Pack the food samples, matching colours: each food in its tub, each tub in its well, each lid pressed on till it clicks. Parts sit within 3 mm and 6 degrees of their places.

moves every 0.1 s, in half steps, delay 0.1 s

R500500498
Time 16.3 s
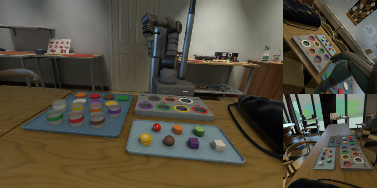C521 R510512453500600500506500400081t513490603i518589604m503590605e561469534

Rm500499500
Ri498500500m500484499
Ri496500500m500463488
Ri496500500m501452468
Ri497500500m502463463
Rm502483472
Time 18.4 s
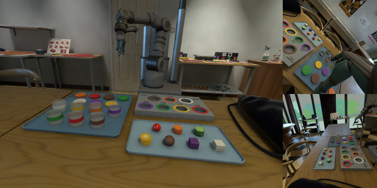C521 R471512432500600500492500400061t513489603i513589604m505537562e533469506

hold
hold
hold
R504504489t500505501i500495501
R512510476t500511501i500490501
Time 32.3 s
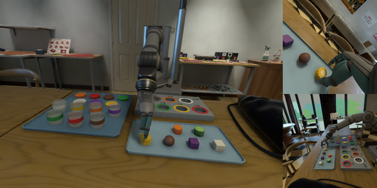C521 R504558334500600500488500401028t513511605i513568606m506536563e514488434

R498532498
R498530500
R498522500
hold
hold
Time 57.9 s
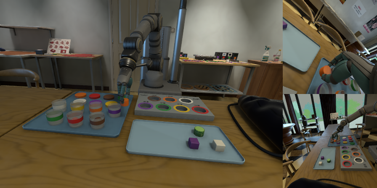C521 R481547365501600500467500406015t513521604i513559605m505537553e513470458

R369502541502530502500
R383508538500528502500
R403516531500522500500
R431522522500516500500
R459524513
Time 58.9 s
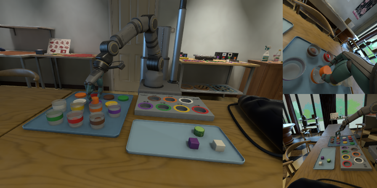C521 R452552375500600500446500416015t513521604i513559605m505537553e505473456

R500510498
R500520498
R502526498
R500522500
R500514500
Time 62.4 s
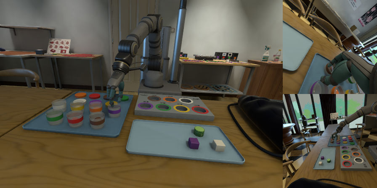C521 R478550362500600500458500409020t513516604i513560605m505537562e513472453

R629500440500480500500
R629500440500478500500
R629500440500478500500
R629500438500478500500
R631500438500480498500
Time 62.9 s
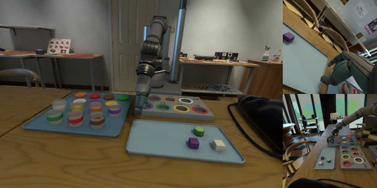C521 R503550349499600500471500404021t513516604i513563605m505537562e520475447

R631502440498480498500
R629506440498480498500
R620514442498480500500
R611526447500482500500
R589538459500486500500
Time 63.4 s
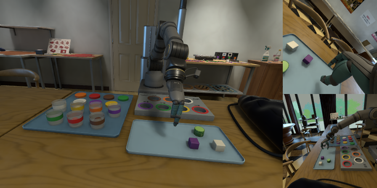C521 R528551337500600500485500401021t513516604i513563605m505537562e527483438

R564546471500490500500
R537542484
R518532491
R507518497
hold
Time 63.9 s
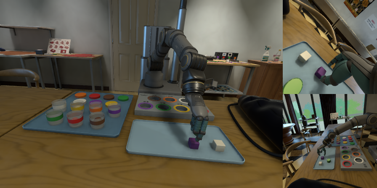C521 R540559331499600501491501400021t513516604i513563605m505537562e531491432

hold
R498500500
hold
hold
R498510500
R498522500
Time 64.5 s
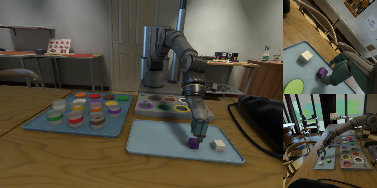C521 R541560330500600500492500400021t513516604i513563605m505537562e532491432

R498526500
R498522500
R498514500
hold
hold
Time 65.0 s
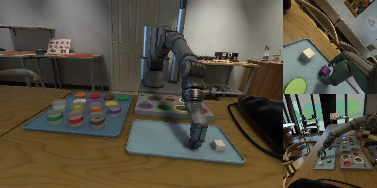C521 R540564330500600500492500400021t513516604i513563605m505537562e532492431

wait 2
Rt500505500i500496500
hold
Ri500496500
Rt500504500i500496500
Rt500503500i500496500
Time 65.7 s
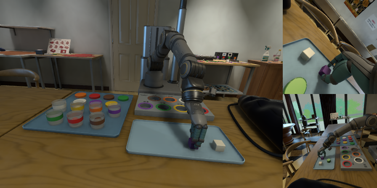C521 R540564330500600500492500400015t513520604i513560605m505537562e532493431

Rt500503500i500496500
Rt500501500i500498500
Rt500506499i500495499m500500498
Rt501509498i501492498m500500497
hold
R500494500t500510498i501490498m500500497
R500486500m500500497
R493468503
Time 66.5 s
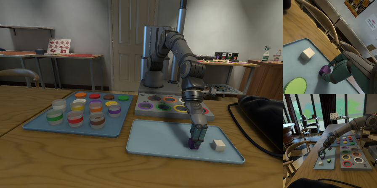C521 R540564330500600500492500400011t513523604i513557605m505537559e532493431

R484446509m500500497
R462432522498504500500
R436426537498508500500
R412434551500512498500m500500498
R395446562500516498500
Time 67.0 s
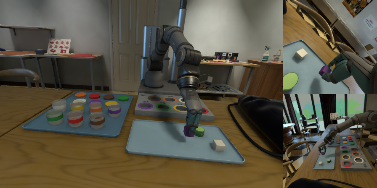C521 R534553334500600500489500401011t512523605i513557605m505537555e530487435

R388462567502516500500
R384476570502518500500m500501498
R381486572502518500500
R379492572500518500500
R379496572500516500500
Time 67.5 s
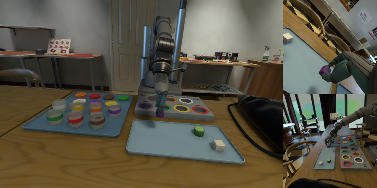C521 R513547347500600500478500402012t512523605i513557605m505538553e523476446

R379498572500516500500
R379500572502518500500
R379500572502518500500
R382500570502518500500
R386502567500516500500
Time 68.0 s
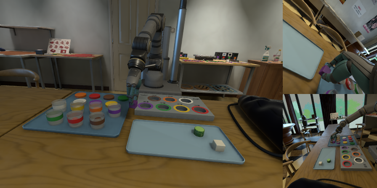C521 R490547362500600500467500406012t512523605i513557605m505538552e517470456

R400508559500514500500
R418516548500512500500
R441524534
R464524520
R482520511
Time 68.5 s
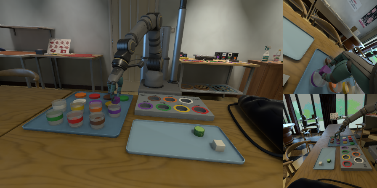C521 R473549372500600500459500409012t512523605i513557605m505538552e513469461

hold
hold
hold
hold
R500512498
R500522498502502502500
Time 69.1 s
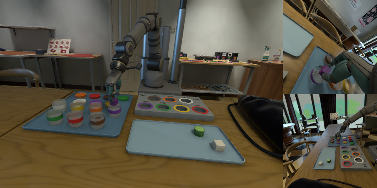C521 R472551373500600500459500409012t512523605i513557605m505538552e512469460

R500528498
R500522498
R500514498500500500500
hold
hold
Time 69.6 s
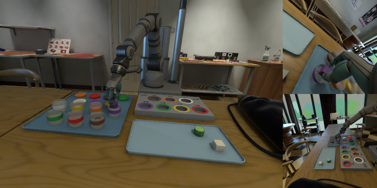C521 R472555373499600501458500409012t512523605i513557605m505538552e512470458

hold
R498500500
hold
Rt499494500i499503500
Rt499492500
R500500500t499492500
Rt499492500i500503500
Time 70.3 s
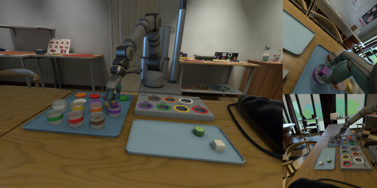C521 R472556373500600500459500409018t512518605i512559605m505538552e511470458

Rt499493500i502503500
Rt499496500
Ri502503500
Ri502503500
Ri502503500
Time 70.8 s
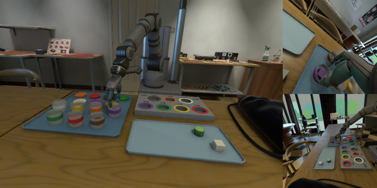C521 R472556373500600500459500409027t510511605i514563606m505538552e511470458

Ri502503500
Ri502503500
Ri502502500
hold
hold
R502488498t502501500i495500500m500499510
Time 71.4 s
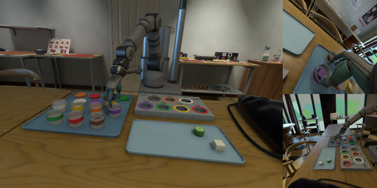C521 R472556373500600500459500409029t510511605i517567606m505538552e511470458

R511476496500496500500i495500500m500499507
R537468488500490500500
R569468478500484500500m500500504
R601476467500478500500m500500503
R625486460500472500500
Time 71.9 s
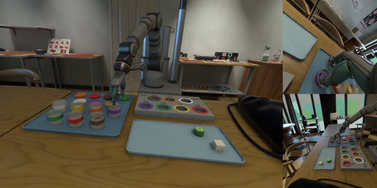C521 R478551371500600500463500407028t512512605i513567606m505536561e513469460

R638494456500468500500
R644498455500466500500
R648500456500466498500
R648500456500466498500
R649500454500466498500
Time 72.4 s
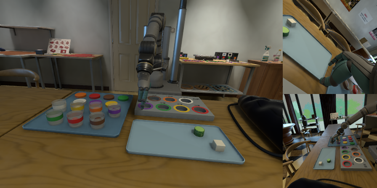C521 R505550362499600501484500401028t512512605i513567606m505537562e518470458

R649500454498466500500
R649500454498466500500
R646504455498466498500
R640512458500468498500
R629524460500470498500
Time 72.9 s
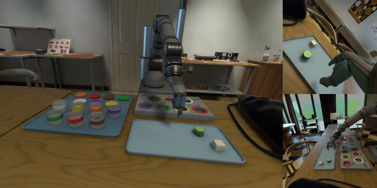C521 R533551352500600500507500400028t512512605i513567606m505537562e523473451

R603538468500476500500
R575548477500482500500
R543544487
R523534494
R509520497
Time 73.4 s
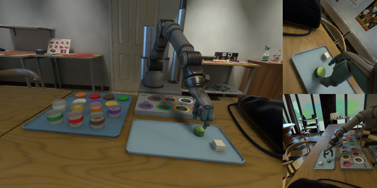C521 R550558347499600501520501402028t512512605i513567606m505537562e528479442

hold
hold
hold
hold
R498512500
R498522498
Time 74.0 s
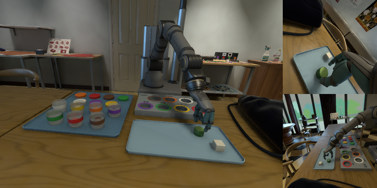C521 R551560346500600500521500402028t512512605i513567606m505537562e528480441

R498528498
R498524498
R498516500
hold
hold
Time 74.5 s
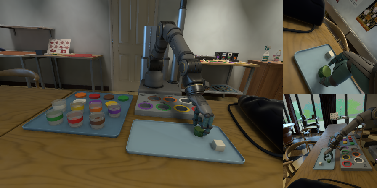C521 R551564346500600500521501402028t512512605i513567606m505537562e528482439

hold
hold
Rt500505500i500495500
hold
Ri500495500
Rt500505500i500494500
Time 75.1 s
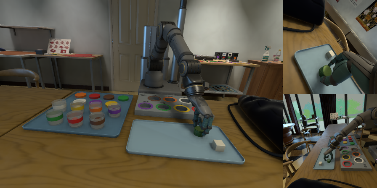C521 R551565346500600500521500402022t512515605i513563606m505537562e528482439

Rt500505500i500494500
Ri500494500
Rt501503499i501496499
Rt501507498i501492498m500500498
Rt501510497i501490497m500500497
Rt501510498i501491498
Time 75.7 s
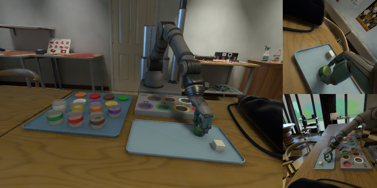C521 R551565346500600500521500402018t513517605i513559606m505537562e528482439

R498494500t501511498i501490498m500500497
R498484500m500500497
R490466500
R479444502498504500500
R453430504500508500500m500500497
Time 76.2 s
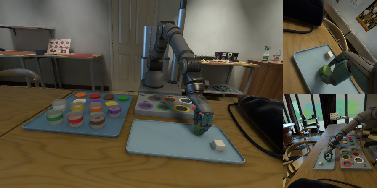C521 R550562346500600500521500402017t513518604i513559605m505537557e528481440

R422424504500516500500
R393434505500520498500
R373448508500524498500m500500498
R362466510500526500500
R356478509500528500500
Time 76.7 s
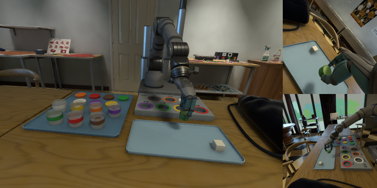C521 R533549347500600500509500400017t513518604i513559605m506537554e523476446

R354488508500528500500
R352494508500528500500
R352496508500530500500
R352498508500530502500
R352500508502530500500
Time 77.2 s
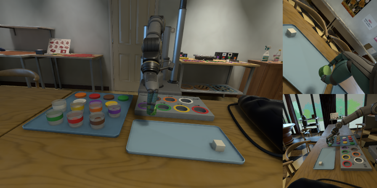C521 R505547349500600500490500400017t513519604i513559605m506537553e516474449

R352500510502528500500t500509499m500501499
R352500510500528500500
R354500510500528500500
R354500508500528502500
R354500508500528502500
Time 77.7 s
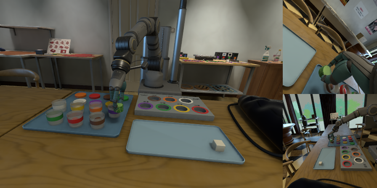C521 R477547352501600500471500404018t512518605i513558605m506538552e509477448

R354500508500528500500
R352498508500528500500
R352500508500528500500
R352500508500528502500
R356502509500528502500
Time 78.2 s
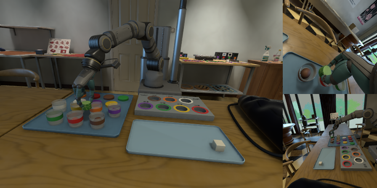C521 R448547354501600500454501411018t512518605i513558605m506538552e500483443

R362502510500528502500
R379508509500524502500
R401516507498520500500
R430522506498514500500
R457524502
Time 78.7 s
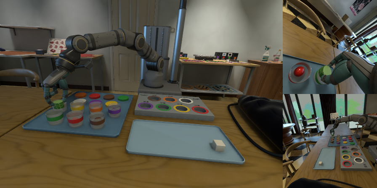C521 R424549356501600500440501420018t512518605i513558605m506538552e489496438

R480518500500504502500
R492512501
hold
hold
hold
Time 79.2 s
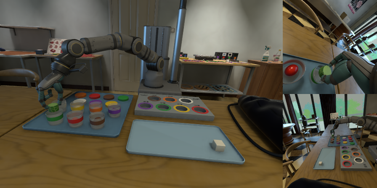C521 R420552356500600500438500422018t512518605i513558605m506538552e486501437

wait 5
R500510498
R501520496
R501524496
R500520498
R500512498
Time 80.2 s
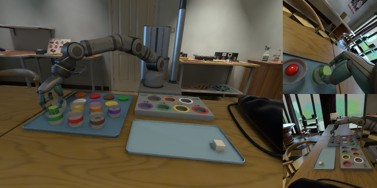C521 R420555355500600500438500422018t512518605i513558605m506538552e486502437

hold
hold
R500500500
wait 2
Rt498491500i499505500
Rt498492500
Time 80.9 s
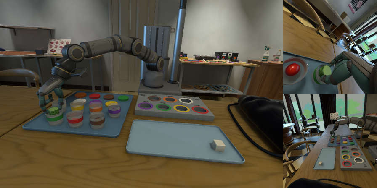C521 R420556355500600500438500422018t512518605i513558605m506538552e486502437

Rt499492500i499505501
Rt499492499i500506500
Ri501504500
Rt499497500i502503500
Ri502503500
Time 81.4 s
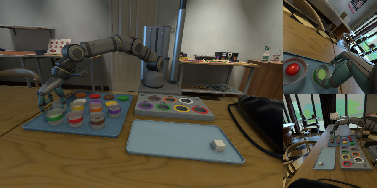C521 R420556355500600500438500422033t510507604i512566606m506538552e486502437

Rt500501500i502503500
Ri502503500
Ri502503500
Ri502503500
Ri502502499
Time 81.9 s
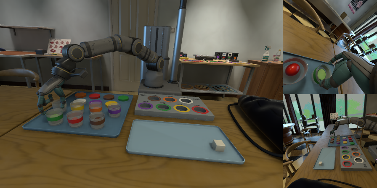C521 R420556355500600500438500422034t510507604i515570606m506538552e486502437

Ri502501500
hold
R500498500t503503500i496497500m500499510
R504486501t502505500i495495500
R511476498500498500500
R538468495500496500500t501505500i499495500
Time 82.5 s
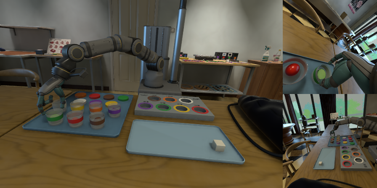C521 R420556355500600500438500422031t512509604i514570605m506536559e486502437

R569468488500492500500t501504500i500495500
R605476482500488500500t501500500i500499500
R628486478500484500500t500505500i500495499m500500499
R642494477500482500500t500501500i500499500m499500500
R649496476500482500500t500502500i500497500
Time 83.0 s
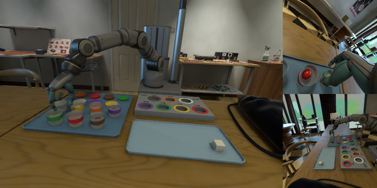C521 R434551353499600500442500418024t513514604i513564605m505537562e493493438

R649498476502482498500t500506499i500494499m500500499
R651498476500482498500t500500501i500501500m500500501
R649500476500482498500t500499500i500502500
R651500476500482500500m500500501
R651500476500482500500t500499500
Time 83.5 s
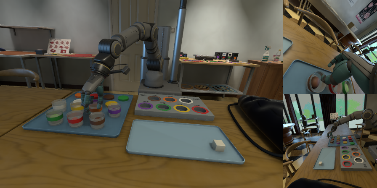C521 R463550347500600500453500412020t513517605i513562605m505537562e506484440

R651498476500480500500
R649498476500480498500
R649500476500480498500
R649500474500482498500
R651500474500482500500
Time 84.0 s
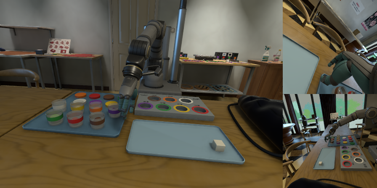C521 R492550342500600500464500407022t513516604i513563605m505537563e517481440

R651500474500482500500
R649498476500482500500
R649498476500482500500
R649498476500482500500
R649502476500482500500
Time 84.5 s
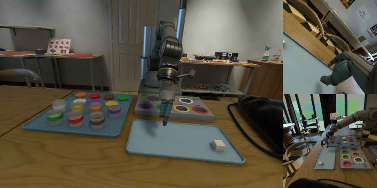C521 R521550336500600500476500403021t513516604i513563605m505537563e527483438

R649504476500482498500
R642512477500482498500
R630524479500484498500
R603538482500486500500
R575546487498490500500
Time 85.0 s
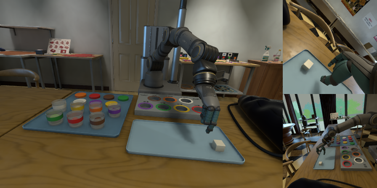C521 R549552331500600501487501401021t513516604i513563605m505537563e537490433

R544544494
R523534498
R508520499
hold
hold
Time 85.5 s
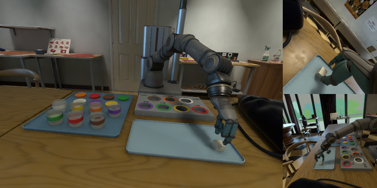C521 R559559329500600500492500400021t513516604i513563605m505537563e541496431

hold
hold
hold
R498498500
R496498499
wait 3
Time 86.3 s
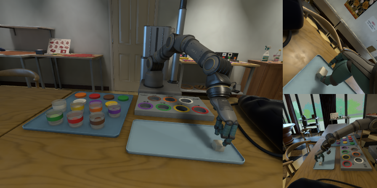C521 R559560329500600500492500400021t513516604i513563605m505537563e541496431

R498510500
R498520500500502500500
R498526498
R498522500
R498514500
hold
